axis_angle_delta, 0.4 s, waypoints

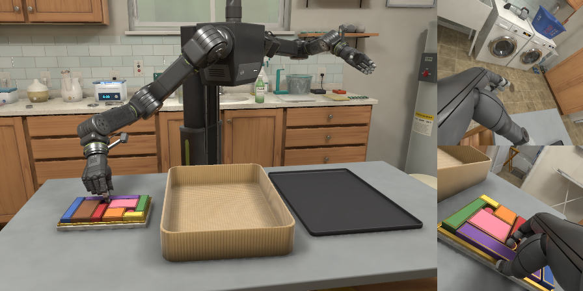R 48 -677 834, 24 8 -97, 57 -82 7, 16, tips 12 20 104, 12 60 105, 5 36 59, -8 35 53, -18 33 48. L 509 196 1155, 41 -85 -33, -78 -52 36, 81, tips 13 10 103, 18 -89 104, 3 -89 105, -11 -90 102, -24 -88 86. Base. Camera 728 -1222 1221, -50 82 -29, 85 52 -1

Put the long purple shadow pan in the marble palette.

right position: -0.1 0.2 4.4; rotation: 0.90 0.43 -0.09 0.1; gripper: 4.1; thumb: 0.0 -2.0 0.0; index: 0.0 2.0 0.0; middle: 0.0 0.0 0.3; ring: 0.0 0.0 0.2; little: 0.0 0.0 0.1
left position: 0.0 -0.1 0.0
base: 0.0 0.0 0.0
